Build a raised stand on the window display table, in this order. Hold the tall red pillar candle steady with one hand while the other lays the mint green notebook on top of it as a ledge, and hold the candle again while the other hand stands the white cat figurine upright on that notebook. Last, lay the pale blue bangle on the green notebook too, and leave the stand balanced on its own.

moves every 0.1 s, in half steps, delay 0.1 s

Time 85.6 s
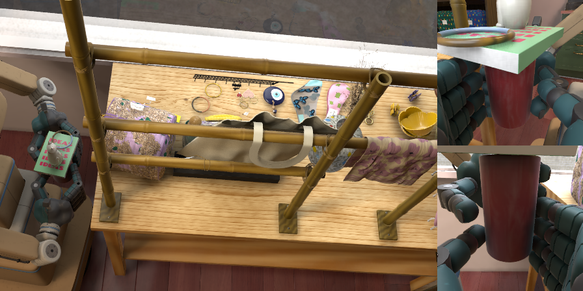C564 R420924423506506600600498495061t500455680i543541683m514541683r486541683l457541683e362857356 L417916433533502406406500466073t500551681i543452684m514452684r486452684l457452684e345850486

Lt500495500i500505500m500505500r500505500l500505500
Lt500495500i500505500m500505500r500505500l500505500
Lt500495500i500505500m500505500r500505500l500505500
Lt500495500i500500499m500505500r500505500l500505500
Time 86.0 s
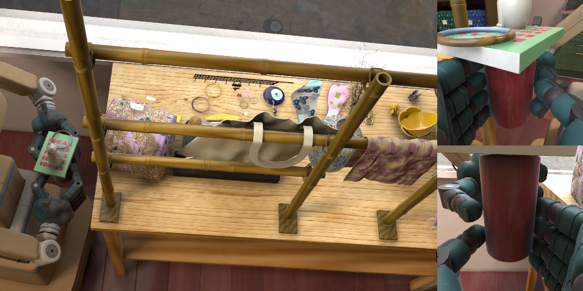C564 R420924423506506600600498495061t500455680i543541683m514541683r486541683l457541683e362857356 L417916433534502406406499466064t500547681i543457684m514457684r486457684l457457684e345850486

Lt500495500i500499500m500500499r500505500l500505500
Lt500500499m500499500r500505500l500505500
hold
hold
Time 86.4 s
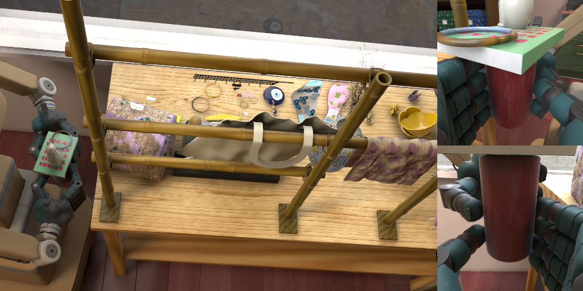C564 R420924423506506600600497495061t500455680i543541683m514541683r486541683l457541683e362857356 L417916433534502406406499466063t500546681i543458684m514458684r486458684l457458684e345850486

hold
Lr500506500l500506500
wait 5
Lt500491499i500504499m500504499r500504499l500504499
Lt500482497i500508498m500508498r500508498l500508498
Lt500475494i500512497m500512497r500512497l500512497
Ll500511498
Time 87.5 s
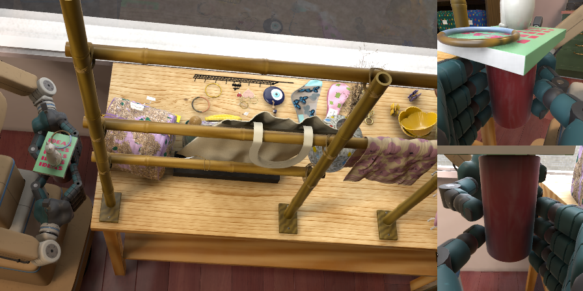C564 R420924423506506600600497495061t500455680i543541683m514541683r486541683l457541683e362857356 L417916433534502406406499466059t500545680i543460683m514460683r486460683l457460683e345850486

Lt500476494i500512498m500512498r500512498l500512498
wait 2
R499496498t500512498i500495499m500495499r500495499l500495499
Rt500499500i500501500m500501500r500501500l500501500
hold
Rt500499500i500502500m500502500r500502500l500502500
Rt500499500i500502500m500502500r500502500l500502500
